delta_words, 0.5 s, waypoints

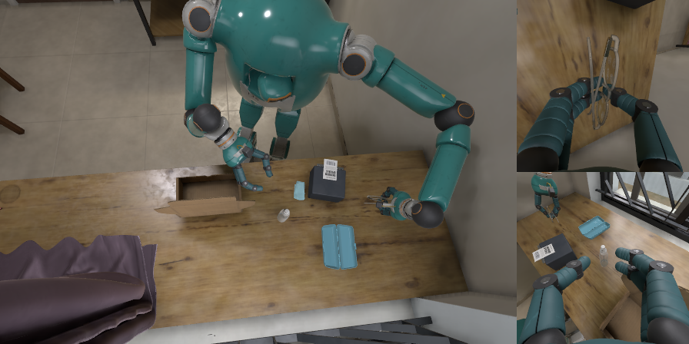R 47 730 233, 64 57 -52, -63 0 -78, 36, tips 0 -27 146, 12 26 147, -12 26 147. L 485 886 213, 3 92 38, 10 -39 92, 0, tips 0 8 145, 12 -6 146, -12 -8 146. Base. Camera 1354, 5 94 33, 100 -5 0

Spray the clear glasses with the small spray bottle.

R left 9 down 2 away 5 tipaway 8 cw 6 tipright 1 close 12t500507500i500494500m500492500 L left 41 up 14 near 8 tipnear 1 ccw 4 tipleft 3t500493497i500505498m500507497
